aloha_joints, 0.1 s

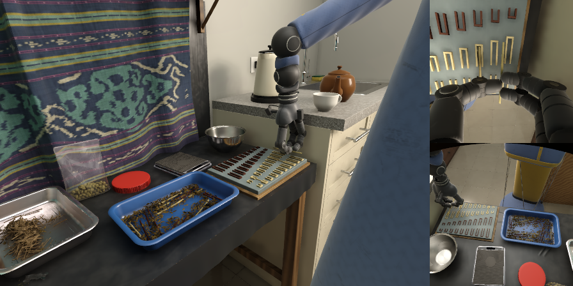R joints 117 43 -131 121 -69 5 -124, 634 -304 53, -3 -11 -99, 27 -96 10, 0, tips 0 -11 159, 15 8 161, -15 8 160. Torso joints 566. Base. Camera 49 311 385, 83 -45 -34, -49 -87 -4
[2.048, 0.751, -2.284, 2.117, -1.202, 0.096, -2.156, 0.00, 0.000, -0.011, 0.159, 0.015, 0.008, 0.161, -0.015, 0.008, 0.160, 0.566, 0.000, 0.000, 0.000]

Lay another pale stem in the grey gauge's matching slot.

[2.048, 0.751, -2.284, 2.117, -1.202, 0.096, -2.156, 0.00, 0.000, -0.008, 0.158, 0.015, 0.006, 0.159, -0.015, 0.006, 0.159, 0.566, 0.000, 0.000, 0.000]
